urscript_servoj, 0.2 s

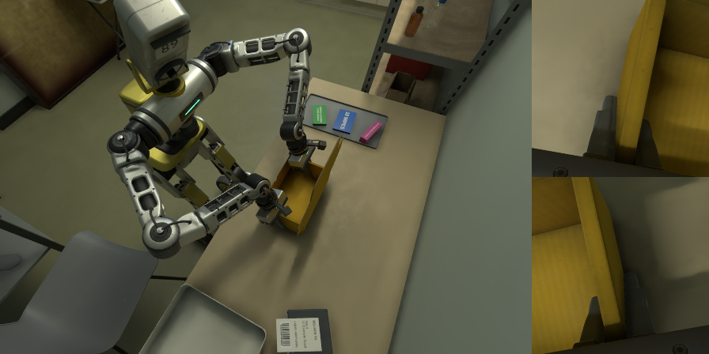R joints 86 35 -99 105 59 -73 76, 503 -119 23, 42 0 -91, 1 -100 1, 9. L joints 106 27 -124 105 69 -57 88, 499 111 24, 42 1 -91, 1 -100 0, 9. Torso joints 334. Base. Camera 654 -424 908, -28 42 -86, 87 49 -5
servoj([1.5017, 0.6182, -1.7347, 1.8347, 1.0368, -1.2673, 1.3264]) # right
rq_move(234) # right
servoj([1.8418, 0.4775, -2.1621, 1.8397, 1.2017, -0.9950, 1.5292]) # left
rq_move(234) # left
set_torso([0.334])
set_base([0.000, 0.000, 0.0000])

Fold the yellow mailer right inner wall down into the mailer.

servoj([1.4966, 0.5816, -1.7212, 1.7359, 1.0589, -1.2485, 1.2728]) # right
rq_move(179) # right
servoj([1.8233, 0.4639, -2.1480, 1.7561, 1.2317, -0.9703, 1.4534]) # left
rq_move(179) # left
set_base([0.000, 0.000, -0.0002])
